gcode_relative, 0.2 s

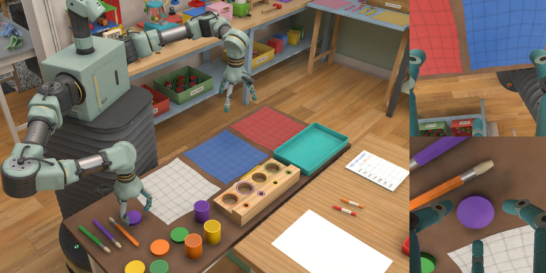R 365 -316 36, 0 0 -100, -19 98 0, 76, tips 0 -46 147, 40 23 147, -40 23 147. L 519 232 202, 0 0 -100, 0 -100 0, 142, tips 0 82 147, 71 -41 147, -71 -41 147. Base. Camera 962 -1068 1009, -33 74 -59, 92 40 -1

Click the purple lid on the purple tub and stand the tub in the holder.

T1 G91 G1 X-0.1 Y0.3 Z-1.8 A0.0 B0.0 C0.0 S76.0
